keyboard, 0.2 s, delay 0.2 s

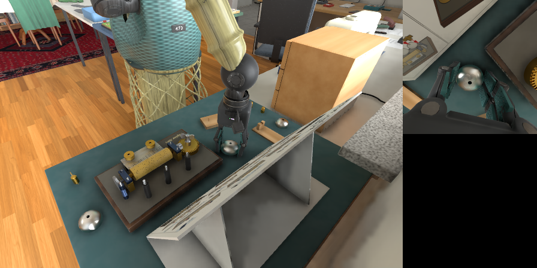R 85 447 467, -1 100 0, -95 -1 30, 53. Base. Camera 470, 0 65 76, 100 1 0

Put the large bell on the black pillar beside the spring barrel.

> a13 r38 s10 q5 x5
